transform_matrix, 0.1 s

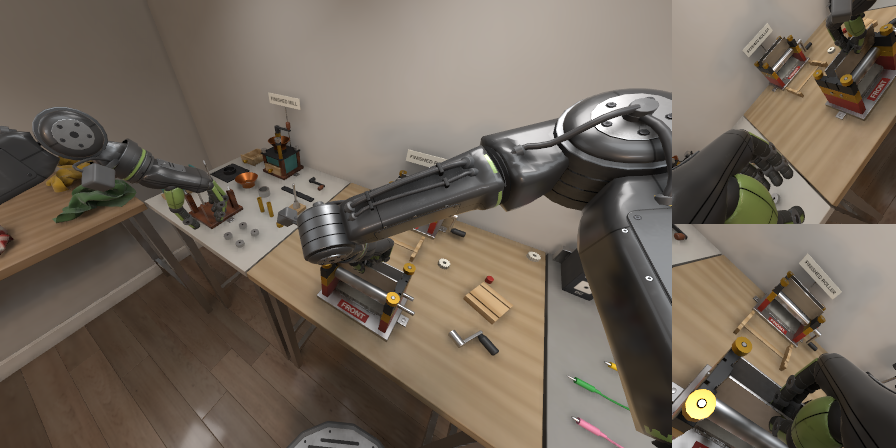R 416 -27 153, 2 -12 -99, 85 -52 8, 0, tips 16 39 124, 24 52 125, 7 53 124, -10 43 56, -22 42 51. L 451 307 231, -1 0 -100, -64 77 0, 30, tips 15 -24 125, 21 -69 126, 4 -69 126, -13 -69 122, -27 -71 109. Base. Camera 106 9 551, 74 6 -67, 8 -100 0
right matrix: 0.525 0.851 0.016 0.416 0.846 -0.519 -0.120 -0.027 -0.094 0.077 -0.993 0.153; gripper: 0.000; thumb: 0.016 0.039 0.124; index: 0.024 0.052 0.125; middle: 0.007 0.053 0.124; ring: -0.010 0.043 0.056; little: -0.022 0.042 0.051
left matrix: -0.768 -0.641 -0.006 0.451 -0.641 0.768 -0.003 0.307 0.007 0.002 -1.000 0.231; gripper: 0.030; thumb: 0.015 -0.024 0.125; index: 0.021 -0.069 0.126; middle: 0.004 -0.069 0.126; ring: -0.013 -0.069 0.122; little: -0.027 -0.071 0.109
base: 0.000 0.000 0.000

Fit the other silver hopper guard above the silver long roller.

right matrix: 0.525 0.851 0.017 0.417 0.846 -0.519 -0.121 -0.027 -0.094 0.078 -0.993 0.148; thumb: 0.018 0.052 0.119; index: 0.022 0.045 0.122; middle: 0.006 0.047 0.121; little: -0.021 0.041 0.051
left matrix: -0.768 -0.641 -0.005 0.451 -0.641 0.768 -0.003 0.307 0.006 0.001 -1.000 0.231; index: 0.021 -0.070 0.126
